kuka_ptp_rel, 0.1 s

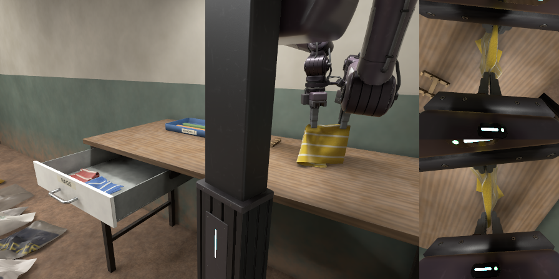R joints 3 -6 -25 99 -1 -105 -108, 418 -30 1002, -5 5 -100, 72 69 0, 11. L joints 72 25 -103 108 -72 -24 124, 351 44 1001, 4 -5 -100, -72 -69 0, 3. Torso joints 944. Base. Camera -515 -378 1202, 62 73 -28, 76 -65 0

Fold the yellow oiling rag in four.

R: PTP_REL {A1 -0.32, A2 0.34, A3 0.09, A4 0.76, A5 0.96, A6 -0.14, A7 1.80}
R: GRIP(7.0)
L: PTP_REL {A1 0.47, A2 0.25, A3 -0.14, A4 -0.01, A5 0.38, A6 0.45, A7 -3.47}
L: GRIP(0.0)
